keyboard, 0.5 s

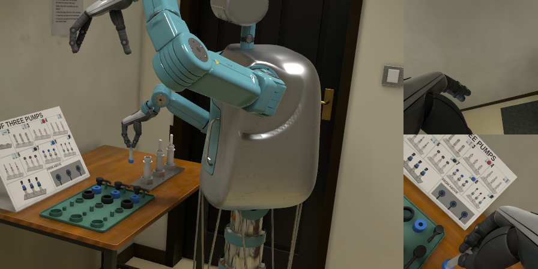R -220 580 1963, -1 100 0, -92 -1 39, 2, tips 14 37 124, 22 53 125, 3 55 125. L -221 156 1294, 0 100 0, 99 0 11, 96, tips 15 12 123, 21 -106 124, 4 -106 125. Base. Camera 761, 2 26 97, 100 -7 0

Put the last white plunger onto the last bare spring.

R> d54 r13 w54 x2
